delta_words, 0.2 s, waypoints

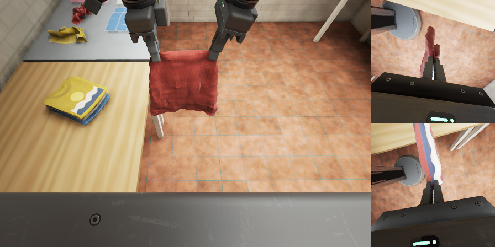R 68 283 361, -25 97 0, -1 0 100, 5. L -74 288 361, 9 100 0, -1 0 100, 5. Base. Head 0 60. Camera 639, 0 87 50, 100 0 0

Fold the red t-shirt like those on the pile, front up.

R down 2 away 3 tipaway 0 close 1 L down 2 away 3 tipaway 0 close 1 B495500500 E499500
